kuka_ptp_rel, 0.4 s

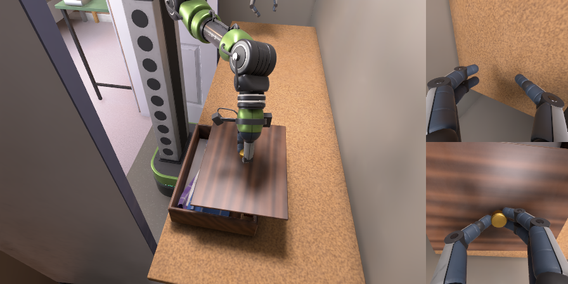R joints 50 -4 97 -21 -59 -145, 321 -564 956, 0 0 -100, -18 98 0, 16, tips 0 -16 144, 12 18 147, -12 17 146. L joints 33 -22 117 -8 -107 -34, 317 351 974, 43 0 -90, -90 0 -43, 63, tips 0 40 146, 12 -40 147, -12 -39 146. Torso joints 833. Base. Camera 324 -982 1451, -14 66 -74, 98 20 0

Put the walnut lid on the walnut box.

R: PTP_REL {A1 5.53, A2 -3.10, A3 1.40, A4 3.33, A5 3.37, A6 -5.62}
R: GRIP(1.4)
L: GRIP(63.1)
